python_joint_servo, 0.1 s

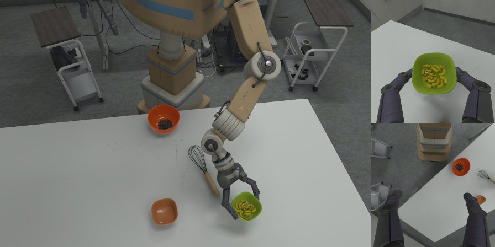R joints 146 -14 -121 81 -50 60 102, 346 3 429, 0 0 -100, 0 100 0, 126, tips 0 -74 146, 0 74 147. L joints 38 52 -52 63 -31 -66 -137, 434 664 91, 20 74 -65, 97 -25 1, 76, tips 0 49 146, 0 -44 147. Torso joints 557. Camera 780 688 914, -47 -36 -80, -61 79 0
right.servo_j([2.550, -0.244, -2.109, 1.407, -0.870, 1.043, 1.774])
right.gripper.move(0.126)
right.move_thumb(0.000, -0.074, 0.146)
right.move_index(0.000, 0.074, 0.147)
left.servo_j([0.664, 0.906, -0.916, 1.098, -0.546, -1.155, -2.386])
left.gripper.move(0.076)
left.move_thumb(0.000, 0.049, 0.146)
left.move_index(0.000, -0.044, 0.147)
torso.move(0.557)

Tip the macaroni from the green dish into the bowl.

right.servo_j([2.549, -0.243, -2.110, 1.407, -0.869, 1.042, 1.773])
left.servo_j([0.553, 0.943, -0.707, 1.389, -0.817, -1.335, -2.244])
left.gripper.move(0.061)
left.move_thumb(0.000, 0.037, 0.145)
left.move_index(0.000, -0.025, 0.145)
